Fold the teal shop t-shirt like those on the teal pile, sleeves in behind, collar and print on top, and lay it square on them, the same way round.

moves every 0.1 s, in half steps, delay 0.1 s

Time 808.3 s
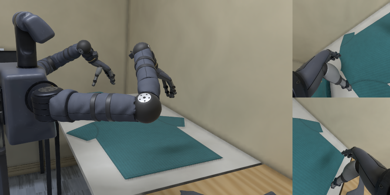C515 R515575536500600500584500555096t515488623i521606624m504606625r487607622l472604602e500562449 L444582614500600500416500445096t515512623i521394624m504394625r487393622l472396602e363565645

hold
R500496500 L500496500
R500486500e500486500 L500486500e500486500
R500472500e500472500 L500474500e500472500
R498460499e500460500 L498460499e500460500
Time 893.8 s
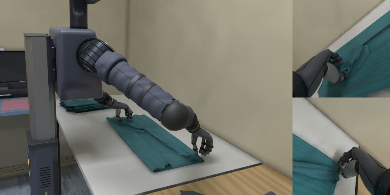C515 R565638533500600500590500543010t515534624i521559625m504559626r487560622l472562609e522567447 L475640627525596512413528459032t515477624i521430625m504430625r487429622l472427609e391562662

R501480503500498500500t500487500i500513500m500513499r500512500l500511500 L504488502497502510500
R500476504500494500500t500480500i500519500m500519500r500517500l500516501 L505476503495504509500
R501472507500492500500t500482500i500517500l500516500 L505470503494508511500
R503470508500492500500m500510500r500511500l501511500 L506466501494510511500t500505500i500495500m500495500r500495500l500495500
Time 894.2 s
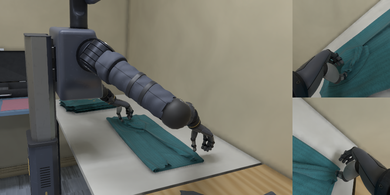C515 R565633534500600499589500545041t515519624i521575626m504575625r487575622l472576610e522565447 L475637627518598508411520460032t515477624i521430625m504430625r487430622l472428609e391560663

R502470510500490500500 L506466501496510512500t500511500i500488500m500488500r500488500l500489500
R501470512500488500500 L507466499496510512500
R502472514500488500500 L507470499496512512500l500494500
R501476516500486500500 L507472499498516508500
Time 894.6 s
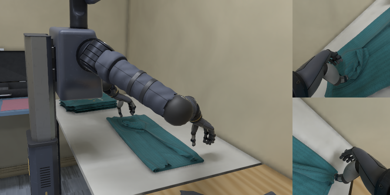C515 R566627536500600499585500552055t515512624i521581626m504582625r487582622l473584610e524562447 L477629627510599504407511466053t515487624i521419625m504418625r487419622l472417609e391554665

R503478520503484499500 L509474496497518505500
R504480522502482501500 L512474490497520505500
R503480524500480500500e514484512 L515474485499524506500
R504482527500478500500 L518476482500528504500
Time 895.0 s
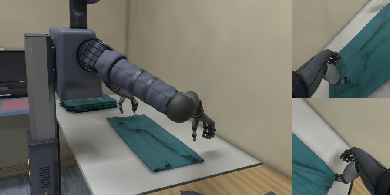C515 R566622540500600500578500562055t515511624i521581626m504582625r487582622l473584610e525560448 L479624626506600501402506480055t515488624i521418625m504418625r487418622l472416609e391549666

R505484530500476500500 L521476477500530504500
R507484535500474500500 L524478472500532504500
R506484537500472500500 L526478466500534504500
R508484538500472500500 L527480465500536504500e537502506
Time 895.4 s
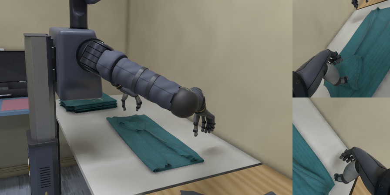C515 R567619547500600500566500576055t515511624i521581626m504582625r487582622l473584610e528557452 L483619620502600501400502502055t515488624i521418625m504418625r487418622l472416609e394549667

R507486539500472500500 L528484463498538504500e542500506
R506488541500472500500 L528486463499538502500
R503490542500472500500 L526490462500538500500
R504492540500472500500 L524492463500536500500
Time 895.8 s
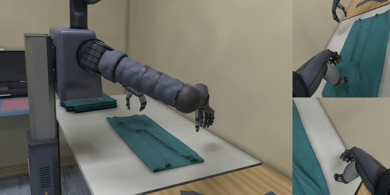C515 R569616556500600500548500588055t515511624i521581626m504582625r487582622l473584610e532556458 L489616612500600500404500530055t515488624i521418625m504418625r487418622l472416609e403549668

R502494539502472501500 L524494463500534500500
R502496539502472501500 L523496465500534500500
R500496538500474500500 L522496466500534500500
R500496538501476498500 L522496466500532500500
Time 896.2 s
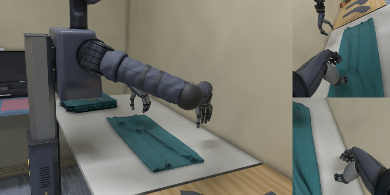C515 R569615564500600500529500596055t515511624i521581626m504582625r487582622l473584610e535556466 L494615605500600500415500553055t515488624i521418625m504418625r487418622l472416609e412551668

R499496540501476498500 L522498466500532500500
R499498540500476500500e507500547 L522498466500532500500
R498498539500478500500e507496544 L520498465500530500500
R497498537500478500500 L519498467500530500500
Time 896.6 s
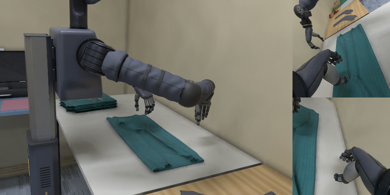C515 R569614573500600500512500599055t515511624i521581626m504582625r487582622l473584610e536556476 L499614597500600500430500572055t515488624i521418625m504418625r487418622l472416609e422552667

R498498535500480500500 L518498469500528500500
R498498535500480500500 L520498470500528500500
R498498535500482500500 L518500469500526500500
R496498534500482500500 L517500471500524500500e543500486
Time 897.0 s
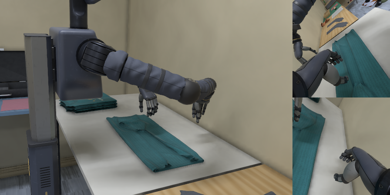C515 R568614580500600500497500600055t515511624i521581626m504582625r487582622l473584610e537557485 L503614591500600501447499585055t515488624i521418625m504418625r487418622l472416609e432553665

R497498532500484500500 L516498474500522500500
R496498529500486500500 L517498475500522500500
R498500526501486498500 L515500476500520500500
R496500525501488498500 L514500478500518500500
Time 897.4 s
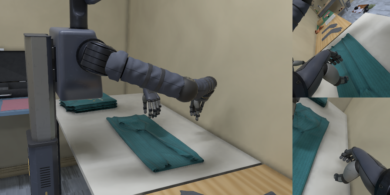C515 R568614587500600500485500599055t515511624i521581626m504582625r487582622l473584610e536557494 L507614585500600501462499592055t515488624i521418625m504418625r487418622l472416609e441554661

R497500523500488500500 L513498480498516499500
R496498521500490500500 L509498482498514499500
R498500512500494500500 L505500491500510500500
R498500504 L502500496
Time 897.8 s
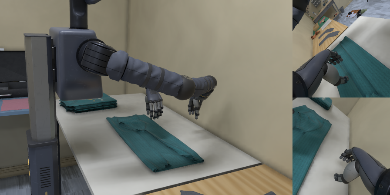C515 R567614592500600500477500597055t515511624i521581626m504582625r487582622l473584610e535557501 L509614581500600500473500596055t515488624i521418625m504418625r487418622l472416609e447555658

hold
hold
B499500500
B490500500
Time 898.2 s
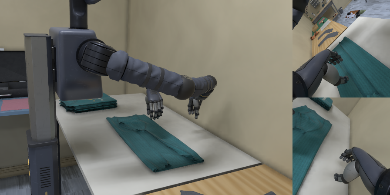C515 R567614592500600500477500597055t515511624i521581626m504582625r487582622l473584610e535557502 L509614581500600500474500596055t515488624i521418625m504418625r487418622l472416609e448555658

B475500501
B461500502
B454500503
B455500503
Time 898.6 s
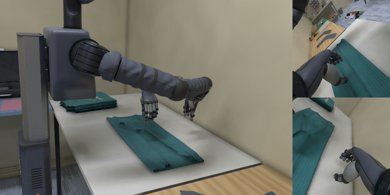C515 R558615587499600500477500597055t515511624i521581626m504582625r487582622l473584610e527557498 L500614577499600500474500596055t515488624i521418625m504418625r487418622l472416609e440555654

B464500503
B481500503
B495500504
B502500507
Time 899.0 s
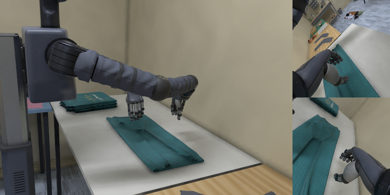C515 R543613582501600501476500597055t515511624i521581626m504582625r487582622l473584610e513557492 L485613571501600501473500596055t515488624i521418625m504418625r487418622l472416609e425555648

B502500512
L493496496 B500500520
B499500528
L496498500 B500500535
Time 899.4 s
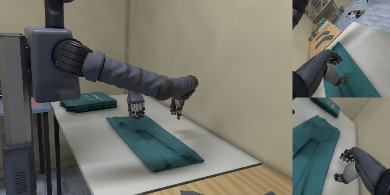C515 R542614590500600500472500596055t515511624i521581626m504582625r487582622l473584610e515557497 L485614576500600500468500595055t515488624i521418625m504418625r487418622l472416609e421555649

B500500542
R503504504 L504502505500498500500 B500500548
R499500502 L499500502 B500500554
B500500559
